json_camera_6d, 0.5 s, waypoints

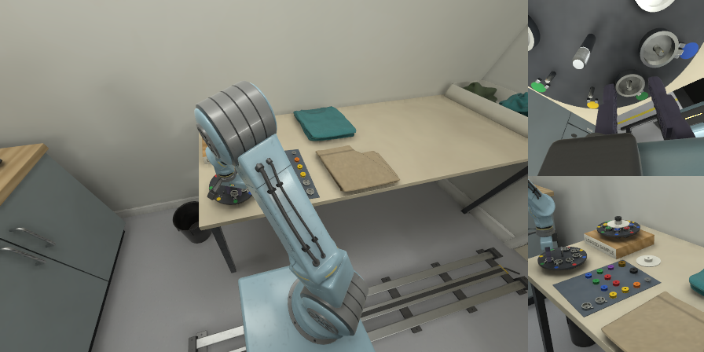R -134 60 731, 1 68 74, 98 15 -14, 34. Camera 639, 0 -67 -74
{"arm": {"position": [-0.134, 0.060, 0.731], "rotation": [0.203, -0.722, 0.662, 0.979, 0.146, -0.142], "gripper": 0.034}}

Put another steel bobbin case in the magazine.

{"arm": {"position": [0.044, 0.032, 0.729], "rotation": [0.155, -0.733, 0.663, 0.988, 0.114, -0.105], "gripper": 0.037}}
